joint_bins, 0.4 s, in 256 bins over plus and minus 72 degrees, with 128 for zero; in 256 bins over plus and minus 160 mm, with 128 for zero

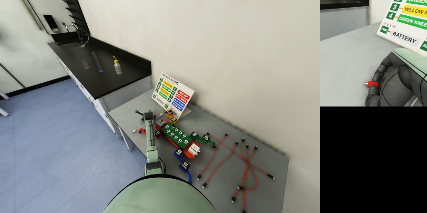R joints -9 23 82 1 -59 43, 767 151 -3, 18 46 -87, 91 -41 -2, 0, tips 23 41 127, 25 69 130, 8 53 86, -13 48 76. Torso joints 587. Base. Head 0 44. Camera 112 0 772, 72 0 -69, 0 -100 0

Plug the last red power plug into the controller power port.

128 128 131 128 125 128 1 128 129 128 129 127 128 128 128 123 128 129 124 128 128 128 128 128 128
